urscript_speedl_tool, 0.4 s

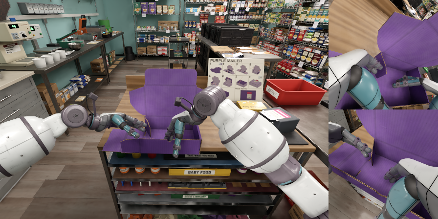R 31 464 490, -34 88 -33, -17 29 94, 119, tips 21 -14 152, 30 130 154, 6 132 154. L -104 428 535, 90 37 -22, -6 -40 -91, 119, tips 22 14 152, 30 -132 153, 6 -130 154. Base. Head 0 31. Camera 514, 0 52 85, 100 0 0

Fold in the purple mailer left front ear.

speedl(in_tool([0.001, 0.000, 0.000, 0.00, 0.00, 0.00]), a=5) # right
rq_move(0) # right
set_thumb([0.000, 0.000, 0.000]) # right
set_index([0.000, 0.000, 0.000]) # right
set_middle([0.000, 0.000, 0.000]) # right
speedl(in_tool([-0.083, 0.042, -0.089, 0.37, -0.30, 0.13]), a=5) # left
rq_move(0) # left
set_thumb([0.000, 0.000, 0.000]) # left
set_index([0.000, 0.006, 0.001]) # left
set_middle([0.000, 0.000, 0.000]) # left
set_base([0.000, 0.000, 0.000])
set_head([0.00, 0.00])
